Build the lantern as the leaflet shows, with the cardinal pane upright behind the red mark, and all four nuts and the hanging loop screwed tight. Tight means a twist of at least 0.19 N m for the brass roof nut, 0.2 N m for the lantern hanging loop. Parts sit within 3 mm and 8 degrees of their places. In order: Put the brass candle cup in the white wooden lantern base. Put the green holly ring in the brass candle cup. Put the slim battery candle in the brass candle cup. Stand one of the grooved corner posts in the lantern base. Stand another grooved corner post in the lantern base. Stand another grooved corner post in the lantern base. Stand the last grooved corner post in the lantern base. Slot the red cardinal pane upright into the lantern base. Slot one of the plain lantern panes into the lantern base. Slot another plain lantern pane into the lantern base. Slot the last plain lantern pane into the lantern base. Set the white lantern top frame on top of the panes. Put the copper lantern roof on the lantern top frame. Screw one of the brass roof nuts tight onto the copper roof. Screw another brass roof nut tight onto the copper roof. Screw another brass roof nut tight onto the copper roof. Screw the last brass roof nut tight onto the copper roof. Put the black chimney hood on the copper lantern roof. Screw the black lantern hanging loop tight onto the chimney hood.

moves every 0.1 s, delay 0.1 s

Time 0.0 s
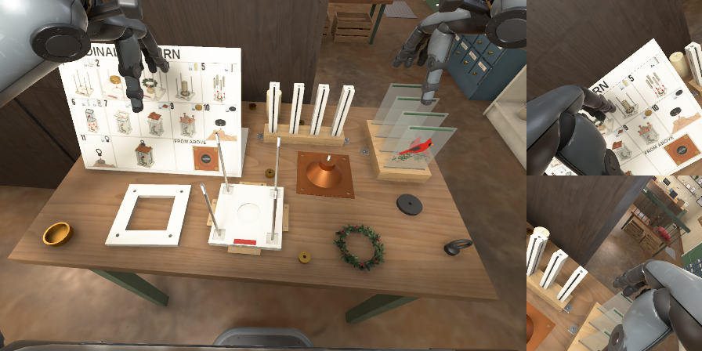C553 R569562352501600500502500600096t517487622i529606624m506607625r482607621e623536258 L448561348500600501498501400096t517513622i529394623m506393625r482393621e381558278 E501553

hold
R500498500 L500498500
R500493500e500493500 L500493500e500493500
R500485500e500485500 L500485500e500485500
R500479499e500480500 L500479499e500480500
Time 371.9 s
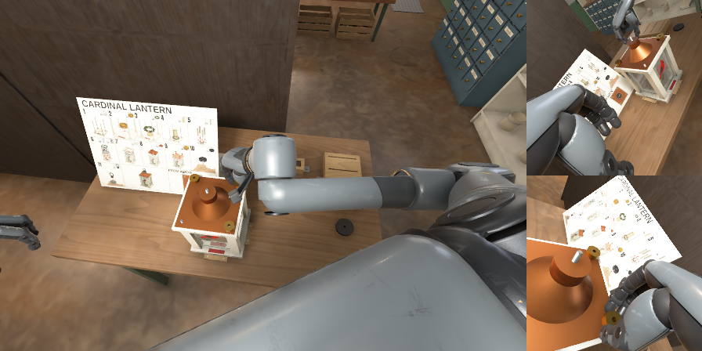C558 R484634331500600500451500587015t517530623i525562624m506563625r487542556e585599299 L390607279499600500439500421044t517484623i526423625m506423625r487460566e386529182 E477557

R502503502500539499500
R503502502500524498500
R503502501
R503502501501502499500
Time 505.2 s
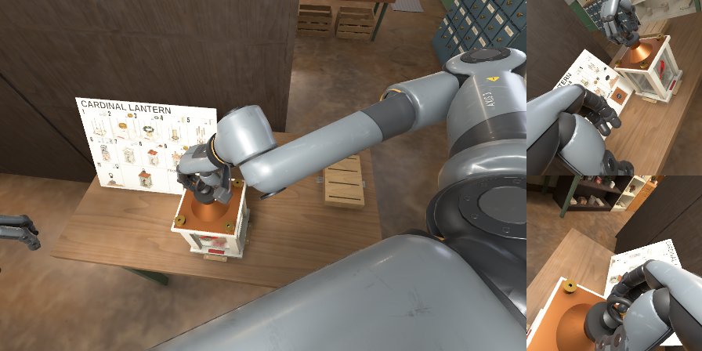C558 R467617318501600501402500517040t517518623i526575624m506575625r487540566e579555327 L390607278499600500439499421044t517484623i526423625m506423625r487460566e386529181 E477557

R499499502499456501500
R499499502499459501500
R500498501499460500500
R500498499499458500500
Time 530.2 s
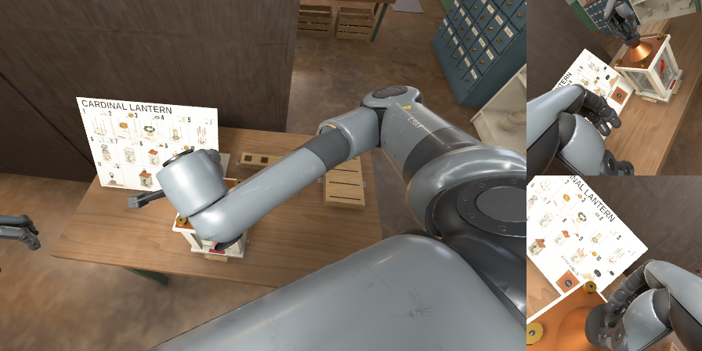C558 R468618319500600501484499599019t518526624i525561625m506563625r486543557e556576329 L390607278499600500439500421044t517484623i526423625m506423625r487460566e387529181 E477557

R502499500500471500500t499499500i500501500m500503500
R502499499499459500500t499494500i501508500m500507500r500499502e542472499
R502500499499450499500t499489499i501515499m500510500r500499505
R501500499500447500500t499492500r500499505
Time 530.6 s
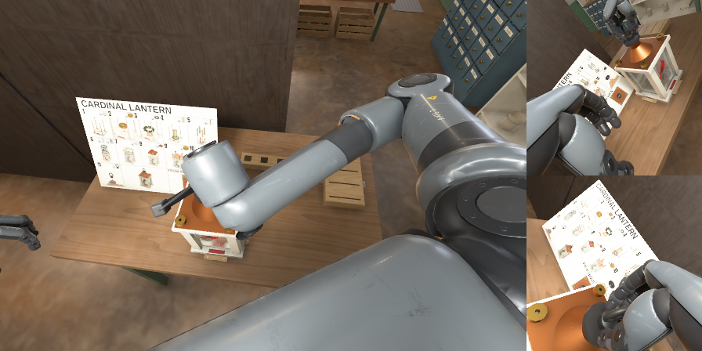C558 R468618319501600501433500574032t517521624i526569625m506570625r487542559e570566328 L390607278499600500439499421044t517484623i526423625m506423625r487460566e386529181 E477557

R500499499500447501500t500497500i501507500r500499506e533463493
R500499498499449501500t500501500i500501500m500502500r500499505
R500498499499452501500t500502500i500498500r500499504
R500498500499456501500
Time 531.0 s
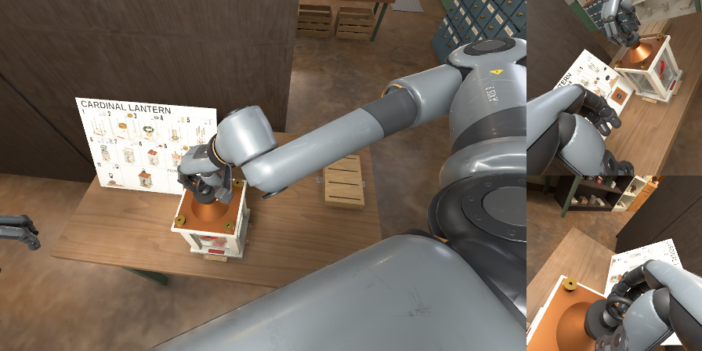C558 R468618318501600501401501517042t517518623i526577625m506575625r487541565e579551327 L390607278499600500439499421044t517484623i526423625m506423625r487460566e386529181 E477557

R500498501499459501500i500499500r500500501
R500498502499461501500
R499498501500460501500e481501508
R499498499499458502500
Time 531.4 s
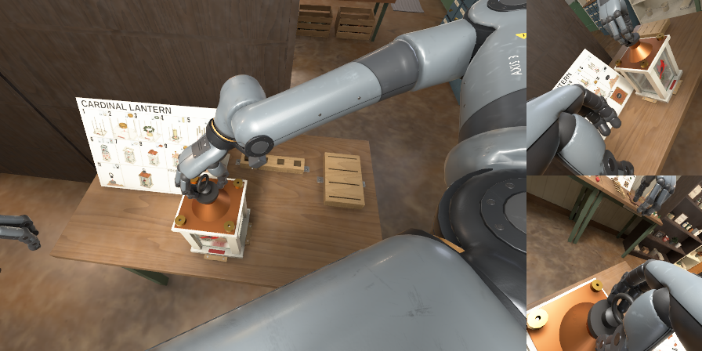C558 R468618319500600501409501458040t517518623i526575624m506575625r487540566e572544330 L390607278499600500439499421044t517484623i526423625m506423625r487460566e386529181 E477557

R499498499499455501500
R499498500499451501500
R499499500499449501500
R498499500499448500500
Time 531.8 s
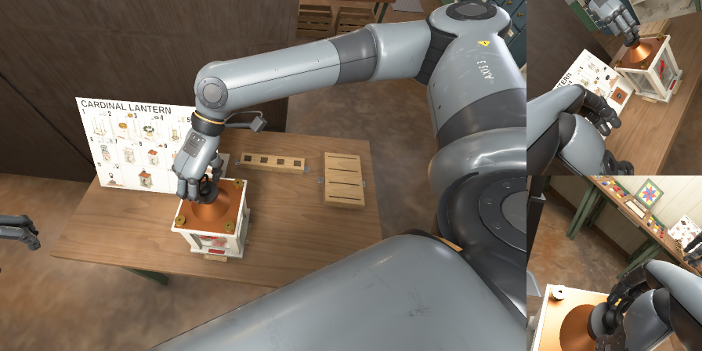C558 R468617319499600500456499410040t517518623i526575624m506575625r487540566e558551334 L390607278499600500439499421044t517484623i526423625m506423625r487460566e386529181 E477557

R498499500500447500500e452504505
R498499499500447501500e452497502 Le500500500
R499500499500452500500e458494499
R499501500500459500500
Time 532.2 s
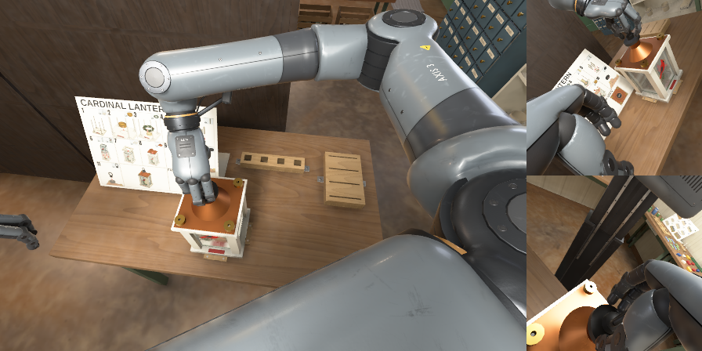C558 R468617318500600498539499408040t517518623i526575624m506575625r487540566e540552335 L390607278499600500439499421044t517484623i526423625m506423625r487460566e387529181 E477557

R500502500500472500500
R500501501500487500500
hold
hold
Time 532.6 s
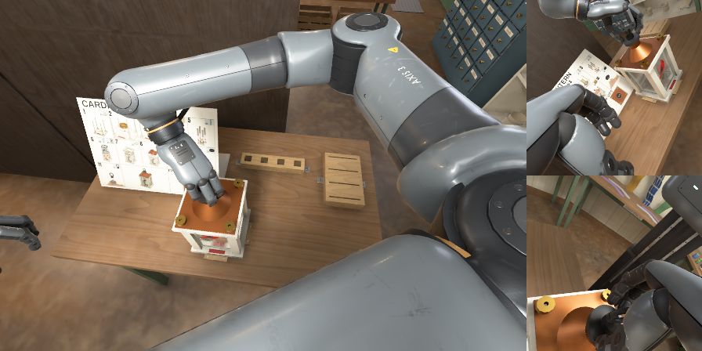C558 R468618319500600498561498421040t517518623i526575624m506575625r487540566e534552335 L390607278499600500439499421044t517484623i526423625m506423625r487460566e386529181 E477557

hold
R499500499501500501500t500505500i500495500m500495500
hold
Rm500495500
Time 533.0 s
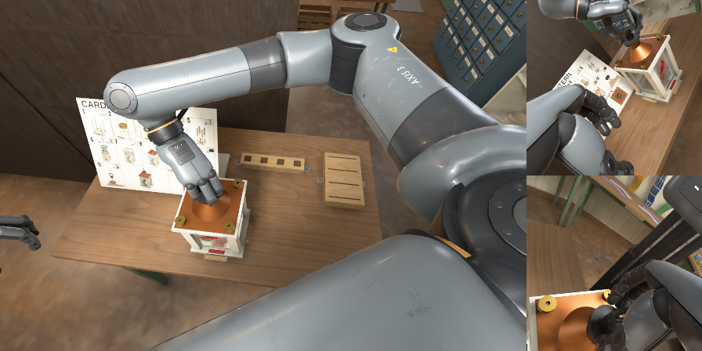C558 R467618318499600499561499421036t517520623i526573625m506573625r487540566e534552335 L390607278499600500439499421044t517484623i526423625m506423625r487460566e386529181 E477557

Rt500504500i500496500m500495500
R500500500t500504500i500496500m500495500
R500500500500501500500i500496500m500495500
R500500500500503500500t500504500i500496500m500495500
